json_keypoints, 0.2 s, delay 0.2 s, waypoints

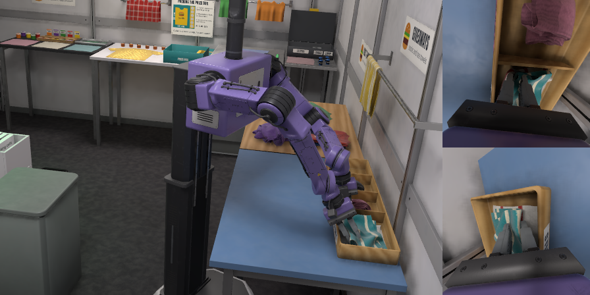R 605 -113 848, 57 11 -81, -73 -39 -57, 22. L 540 23 854, 28 8 -96, 88 38 29, 16. Base. Camera 904 -1599 1709, -45 81 -37, 86 50 6
{"right": {"points": [535.8, -126.0, 945.0, 619.9, -104.3, 859.6, 589.3, -120.7, 835.7]}, "left": {"points": [506.2, 13.9, 968.4, 556.1, 30.3, 859.0, 524.4, 16.5, 848.5]}, "base": [0.0, 0.0, 0.000]}

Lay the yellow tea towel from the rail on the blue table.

{"right": {"points": [531.9, -127.5, 950.5, 616.0, -105.4, 865.2, 585.4, -121.7, 841.2]}, "left": {"points": [504.0, 12.9, 973.8, 554.6, 29.8, 864.8, 522.9, 16.2, 854.0]}, "base": [0.3, 0.0, 0.000]}
